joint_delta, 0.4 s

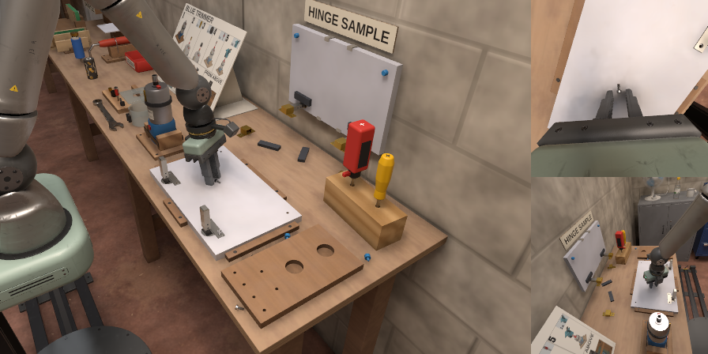R joints -5 21 -6 128 -10 27 67, 449 -29 32, 8 -12 -99, -86 -51 -1, 22. Torso joints 450. Camera 90 -778 624, 46 67 -58, 83 -56 1

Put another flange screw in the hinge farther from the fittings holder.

R501504500498502499500478
